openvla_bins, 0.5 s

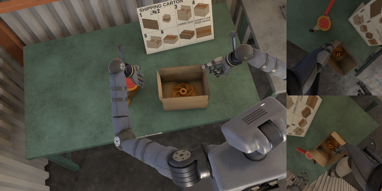R 296 -129 1466, -87 26 43, 47 12 88, 57, tips 15 11 125, 24 83 126, 6 83 125, -10 41 66, -22 39 59. L 44 -112 1491, 96 0 28, 28 -22 -93, 30, tips 55 -104 74, 27 -144 97, 4 -153 102, -18 -144 97, -40 -123 85. Base. Camera 1674, -12 -37 -92

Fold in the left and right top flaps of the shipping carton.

128 128 128 128 128 128 131 173 180 103 130 171 110 128 172 120 124 167 167 121 148 159 128 128 128 128 128 128 79 128 128 128 128 128 128 128 128 128 128 128 128 128 128 128 128 128 128
